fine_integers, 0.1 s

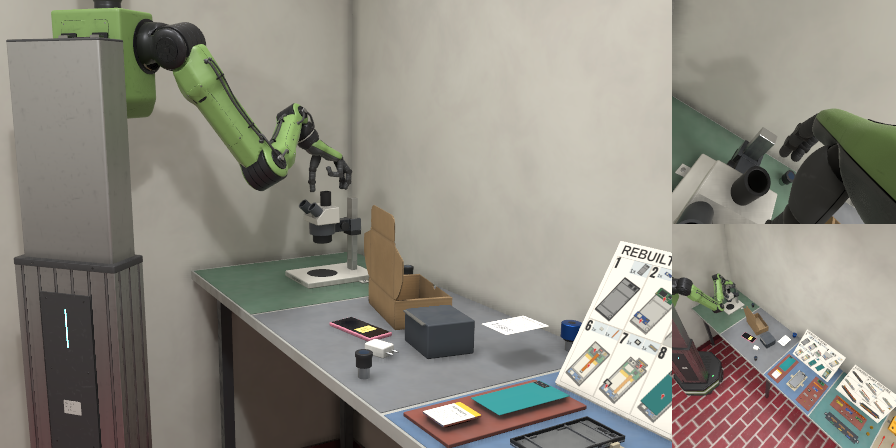R 495 -387 277, -1 -5 -100, 66 -75 3, 79, tips 15 -1 124, 23 90 125, 6 95 125, -10 40 66. Base. Camera -1427 -1038 561, 93 30 -19, 31 -95 0
49502,-38744,27725,28962,10988,-459,7867,1473,-101,12430,2331,9039,12537,637,9493,12505,-978,3996,6639,0,0,0

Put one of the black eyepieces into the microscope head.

47850,-42481,27853,29433,8725,-412,5763,1483,1155,12433,2329,8259,12532,636,8235,12499,-976,4006,6693,-3,0,3
